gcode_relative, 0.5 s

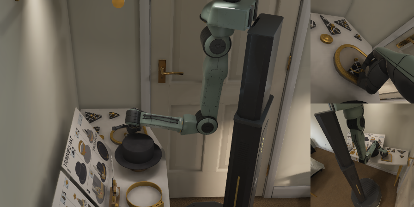R 462 32 25, -5 -14 -99, 52 -85 9, 0, tips 22 41 128, 25 67 130, 8 54 76, -14 52 67. Base. Camera -351 1535 1307, 35 -77 -53, -91 -42 0

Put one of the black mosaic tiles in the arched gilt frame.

G91 G1 X1.4 Y0.0 Z-7.1 A0.0 B0.0 C0.0 S0.0
